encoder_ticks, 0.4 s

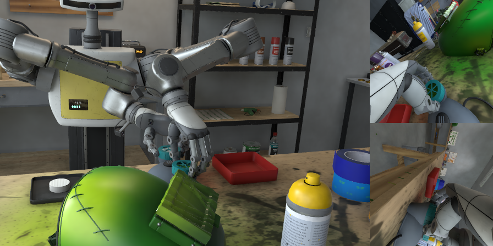R joints 109 20 -89 108 -157 51 -154, 553 245 64, 89 18 -42, -20 98 0, 54, tips 13 15 134, 25 85 135, 6 85 135, -11 79 131. L joints 105 67 -104 116 68 -77 109, 679 271 77, 0 -1 -100, -82 -57 0, 51, tips 13 -16 134, 25 -84 135, 6 -84 136, -11 -77 131. Torso joints 603. Camera 1531 143 433, -95 14 -28, 13 99 5
3285,2278,1040,3277,265,2629,298,54,13,15,134,25,85,135,6,85,135,-11,79,131,3248,2811,866,3368,2823,1173,3292,51,13,-16,134,25,-84,135,6,-84,136,-11,-77,131,603

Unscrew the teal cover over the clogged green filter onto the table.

3286,2277,1041,3276,266,2631,298,39,13,38,130,24,72,133,6,76,133,-11,79,131,3266,2775,877,3338,2882,1081,3388,36,14,-44,128,24,-67,132,6,-74,133,-11,-77,131,603
